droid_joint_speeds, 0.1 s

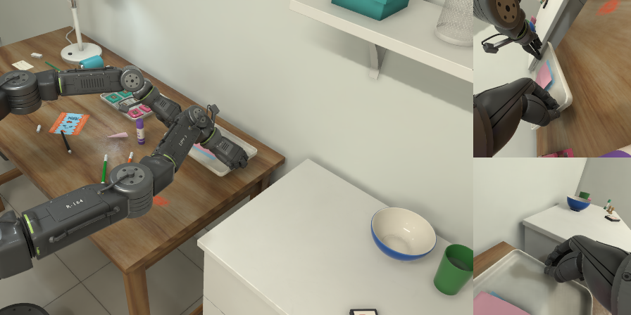R joints 87 13 -87 40 40 -81 123, 757 -232 61, 47 3 -88, 13 -99 3, 0, tips 13 36 103, 19 47 104, 5 44 105, -8 36 47, -18 35 43. L joints 91 9 -93 40 112 -49 -59, 718 14 63, 34 5 -94, -24 97 -4, 0, tips 12 -34 104, 18 -43 106, 4 -47 105, -10 -40 102, -23 -41 92. Torso joints 520. Camera -10 -873 919, 58 50 -64, 68 -73 6

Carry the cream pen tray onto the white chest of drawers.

[0.11, 0.17, -0.01, 0.26, 0.06, -0.13, -0.01, 1.00, 0.000, 0.000, 0.000, 0.000, 0.000, 0.000, 0.000, 0.000, 0.000, 0.000, 0.000, 0.000, 0.000, 0.000, 0.000, 0.12, 0.00, -0.01, 0.11, -0.05, -0.04, 0.18, 0.99, 0.000, 0.000, 0.000, 0.000, 0.000, 0.000, 0.000, 0.000, 0.000, 0.000, 0.000, 0.000, 0.000, 0.000, 0.000, 0.000]
